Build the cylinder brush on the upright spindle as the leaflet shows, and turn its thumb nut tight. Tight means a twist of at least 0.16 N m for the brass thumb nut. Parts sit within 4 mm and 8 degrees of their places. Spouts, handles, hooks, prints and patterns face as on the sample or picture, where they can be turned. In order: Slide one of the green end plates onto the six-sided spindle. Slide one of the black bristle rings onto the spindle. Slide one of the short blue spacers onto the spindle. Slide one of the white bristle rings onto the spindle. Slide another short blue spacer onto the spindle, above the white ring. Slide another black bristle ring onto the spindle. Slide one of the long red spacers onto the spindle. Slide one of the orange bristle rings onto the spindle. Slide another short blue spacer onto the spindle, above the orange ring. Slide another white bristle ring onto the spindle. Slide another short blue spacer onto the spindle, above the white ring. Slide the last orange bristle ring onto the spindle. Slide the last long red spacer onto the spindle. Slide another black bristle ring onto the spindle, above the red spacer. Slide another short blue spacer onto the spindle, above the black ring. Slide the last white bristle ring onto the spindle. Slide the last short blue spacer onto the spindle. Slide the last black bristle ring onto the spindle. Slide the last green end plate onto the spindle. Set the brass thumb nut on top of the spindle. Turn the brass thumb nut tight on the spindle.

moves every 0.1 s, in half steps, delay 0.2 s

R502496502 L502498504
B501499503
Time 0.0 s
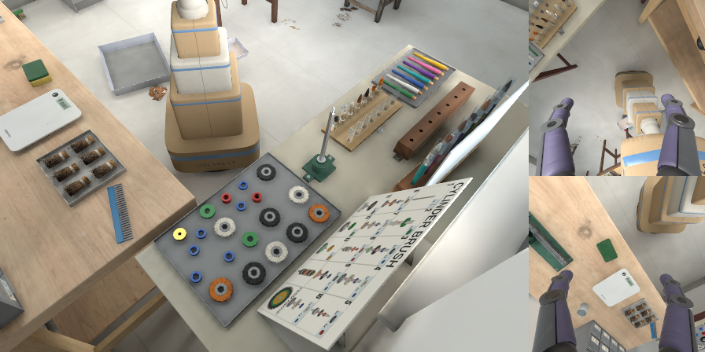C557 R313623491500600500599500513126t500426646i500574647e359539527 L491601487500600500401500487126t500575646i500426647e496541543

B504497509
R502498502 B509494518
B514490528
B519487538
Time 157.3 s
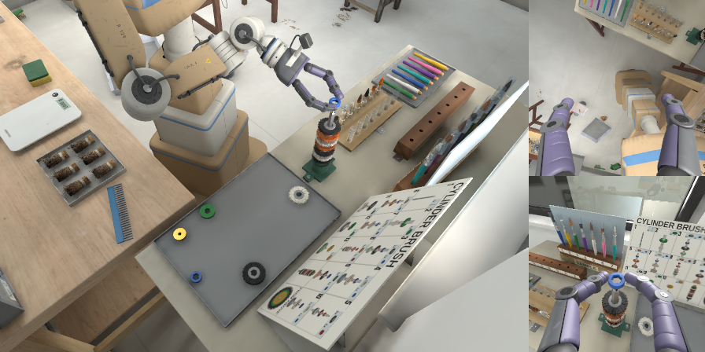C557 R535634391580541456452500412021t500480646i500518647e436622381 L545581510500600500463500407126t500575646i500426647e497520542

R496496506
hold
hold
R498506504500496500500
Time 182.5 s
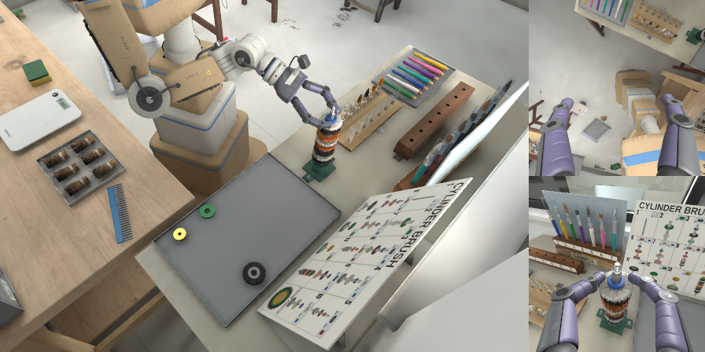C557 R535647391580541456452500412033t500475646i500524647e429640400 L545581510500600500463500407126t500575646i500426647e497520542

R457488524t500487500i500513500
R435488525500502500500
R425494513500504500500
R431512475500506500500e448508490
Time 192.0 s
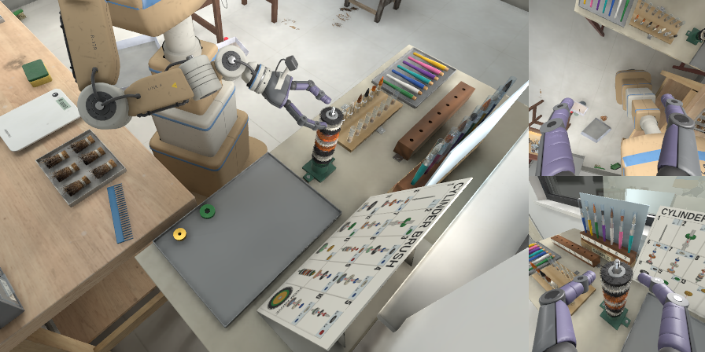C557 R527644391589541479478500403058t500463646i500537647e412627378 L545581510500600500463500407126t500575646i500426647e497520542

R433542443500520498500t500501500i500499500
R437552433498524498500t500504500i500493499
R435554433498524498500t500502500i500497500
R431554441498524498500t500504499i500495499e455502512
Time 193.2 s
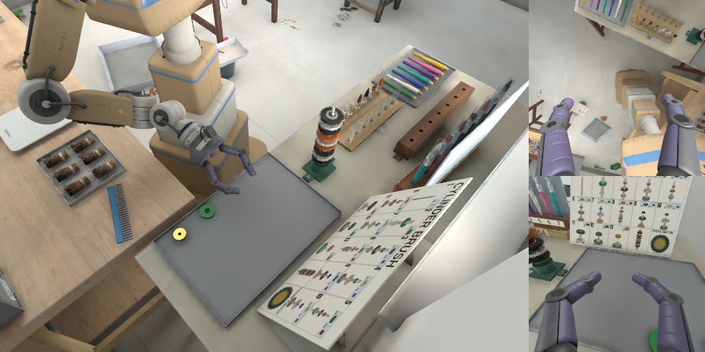C557 R480677361574538444440500420045t500469646i500531646e380627385 L545581510500600500463500407126t500575646i500426647e497520542

R417556478500518500500e481510523
R433544485498514500500e485510521
R450532490498512500500
R472516497
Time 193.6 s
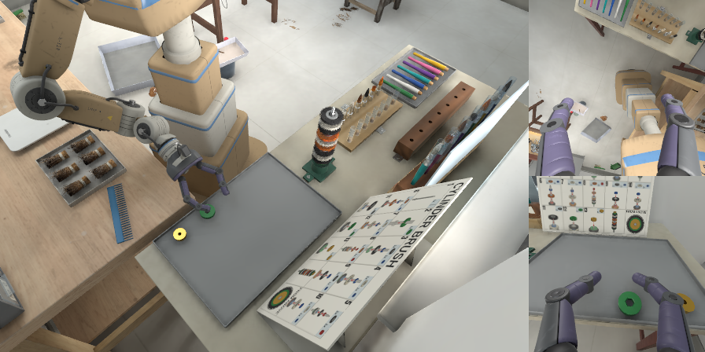C557 R463688356567538436431500428045t500469646i500531646e375629389 L545581510500600500463500407126t500575646i500426647e497520541

hold
hold
hold
hold
hold
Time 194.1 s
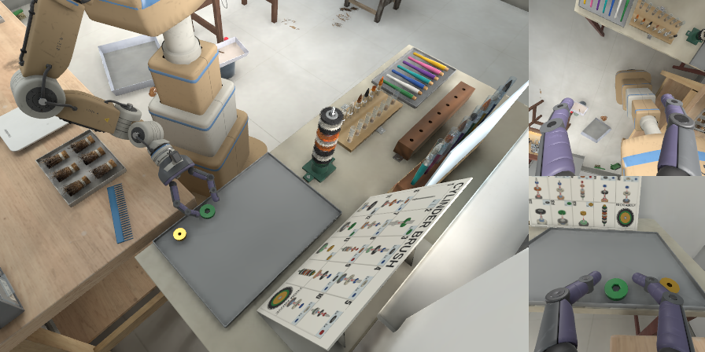C557 R460691356565537434428500430045t500469646i500531646e375630391 L545581510500600500463500407126t500575646i500426647e497520541

R500498502
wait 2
R500496502
hold
R500498502
R498508502
R498516504
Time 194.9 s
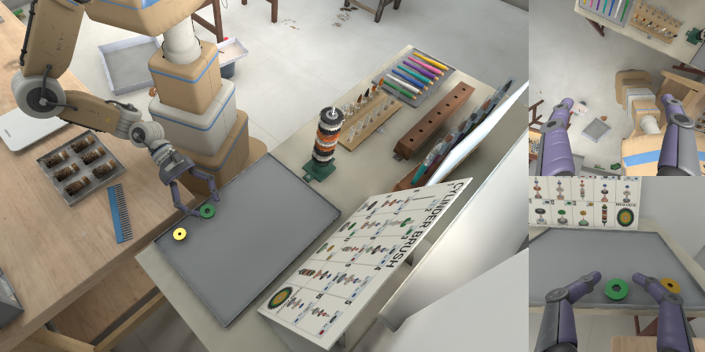C557 R460691355565538434428500430045t500469646i500531646e375630391 L545581510500600500463500407126t500575646i500426647e497520541

R498520504
R500518502
R500516502
R498514502
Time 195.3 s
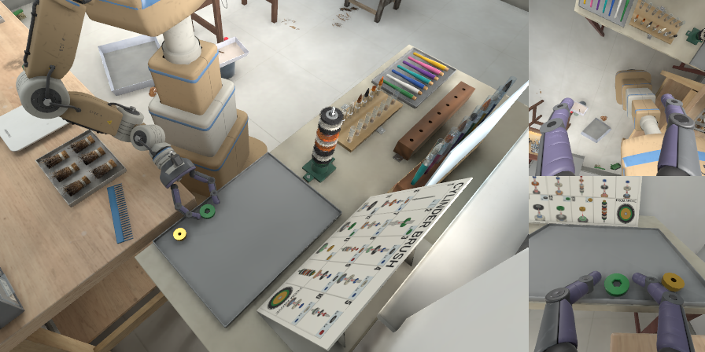C557 R460695356565537434428500430045t500469646i500531646e376632393 L545581510500600500463500407126t500575646i500426647e497520541

hold
hold
hold
Rt500505500i500495500
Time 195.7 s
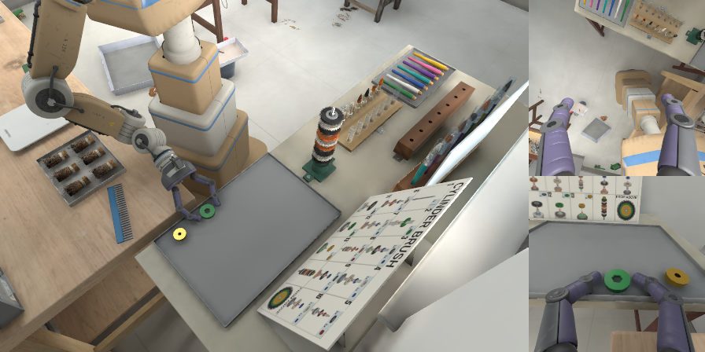C557 R460697355565537434428500430045t500469646i500531646e377633394 L545581510500600500463500407126t500575646i500426647e497520541

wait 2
Rt500505500i500495500
Rt500505500i500495500
Rt500506500i500495500
Rt500503499i500498499
Rt500506498i500493498
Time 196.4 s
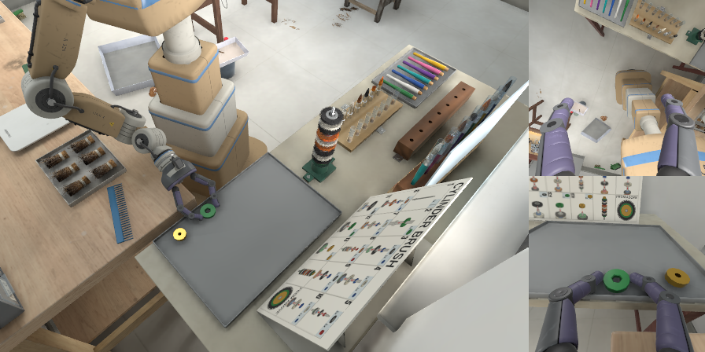C557 R460697356565537434429500430037t500473646i500526647e377633394 L545581510500600500463500407126t500575646i500426647e497520541

Rt500509497i500487496
Rt500510497i500487496
Rt500510497i500487496
hold
Ri500488497
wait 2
R498494502
R498484502
R500464502500500500500
R506448502t500507499i500491498
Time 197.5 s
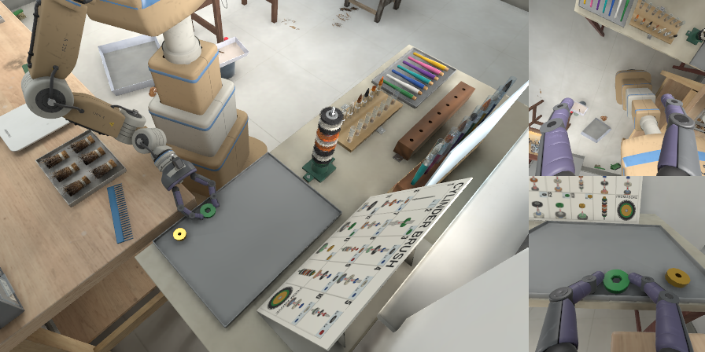C557 R460697356565538434428500430034t500474646i500525646e376633394 L545581510500600500463500407126t500575646i500426647e497520541

R532436505500494500500t500504499i500494499
R560436511500490500500t500505499i500493498e518484467
R579436514500486500500t500506499i500491498e532490467
R587438514498486498500t500507498i500490497e537496472
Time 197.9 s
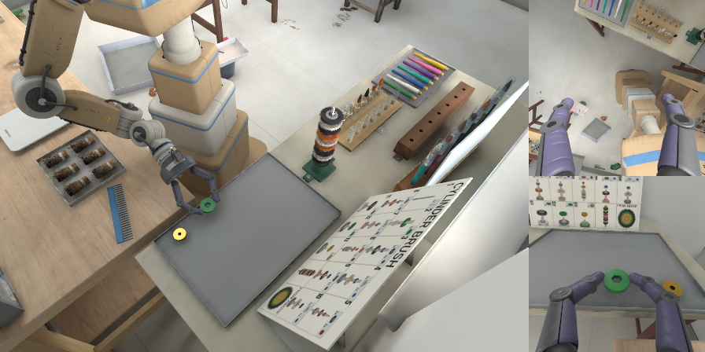C557 R464686356566538435430500428035t500474646i500525647e376628388 L545581510500600500463500407126t500575646i500426647e497520541

R589438514498484498500t500508498i500488497
R587440516500484500500t500509497i500487496
R587438516500484500500i500486496
R587438518500484500500
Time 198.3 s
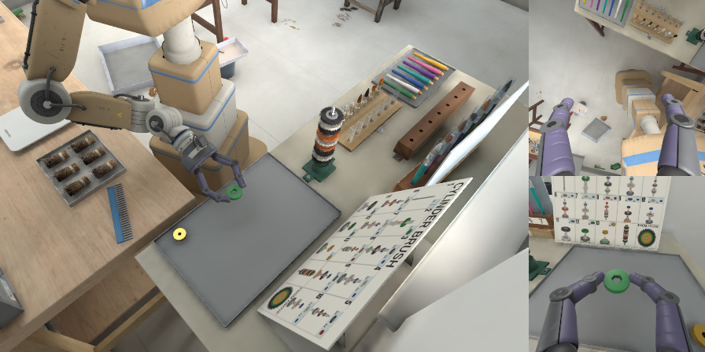C557 R483674359573537442438500422035t500474646i500525646e384628383 L545581510500600500463500407126t500575646i500426647e497520541

R585434522500484500500
R581432526500482500500
R575430531500482500500
R572424535500482498500
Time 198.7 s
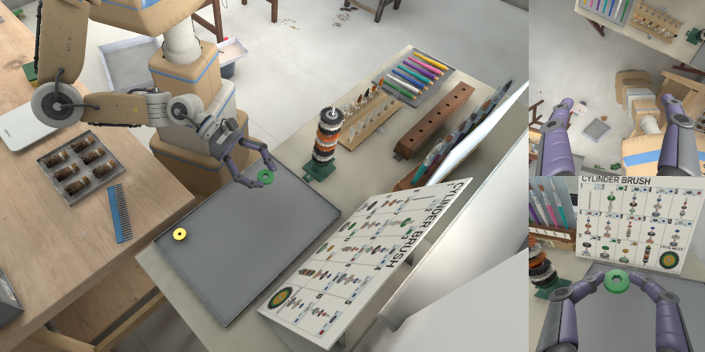C557 R501662362578538450447500416034t500474646i500525646e393627379 L545581510500600500463500407126t500575646i500426647e497520541

R566422541500482498500e549480476
R558420549500480500500e547476476
R552422554500480500500e549480482
R551426560502480500500
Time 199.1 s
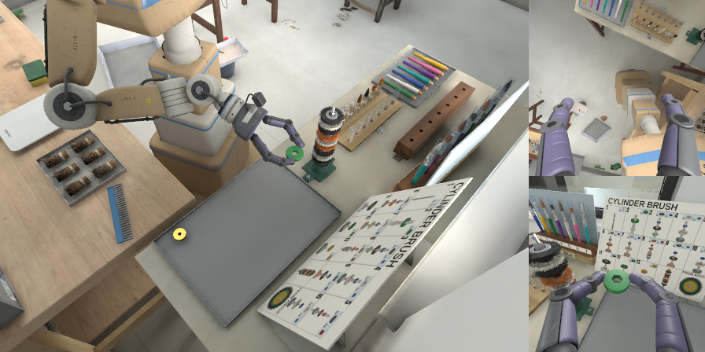C557 R516647370584537460457500410034t500474646i500525646e403624375 L545581510500600500463500407126t500575646i500426647e497520542

R553446565502480500500
R555466569500480500500
R549488562500482500500
R540500552500486500500
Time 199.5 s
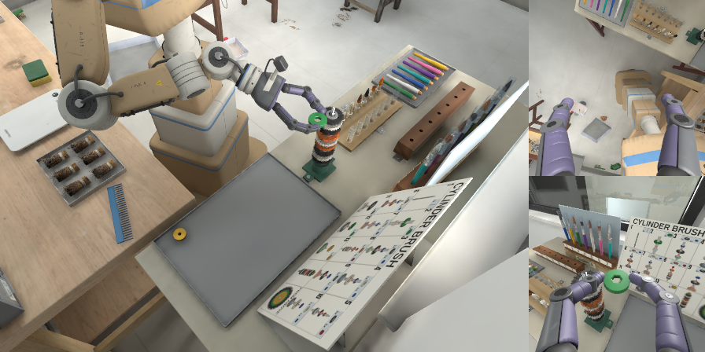C557 R528635382588537472470500405034t500474646i500525646e415624375 L545581510500600500463500407126t500575646i500426647e497520542

R521502531500492500500
R507498514
hold
hold
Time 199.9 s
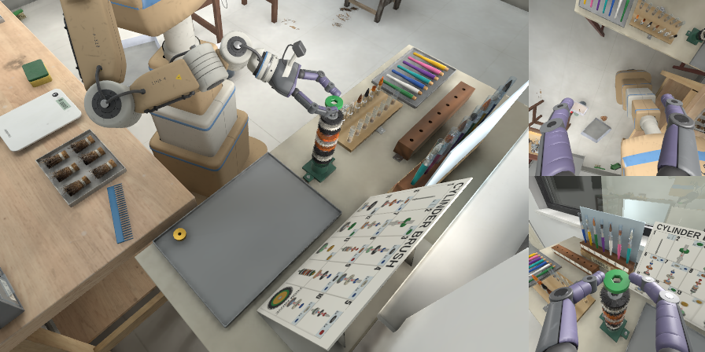C557 R535634391590538479478500403034t500474646i500525646e420626378 L545581510500600500463500407126t500575646i500426647e497520542

hold
hold
R498498502
R496498502
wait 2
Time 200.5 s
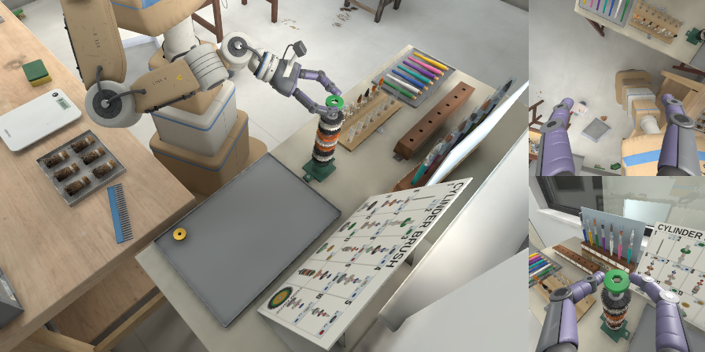C557 R535635391590538479478500402034t500474646i500525646e420626378 L545581510500600500463500407126t500575646i500426647e497520542

hold
R502506504
R502516504
R500522502e500504504
R498522502e498504502
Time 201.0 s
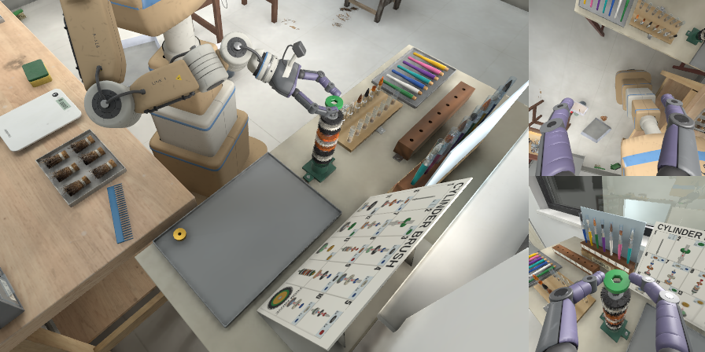C557 R535636391590538479478500402034t500474646i500525646e420627379 L545581510500600500463500407126t500575646i500426647e497520542

R498522502e500506504
R498520504t500506499i500489497e500508508
R498512502t500502499i500496499e502504506
Rt500499500i500501500
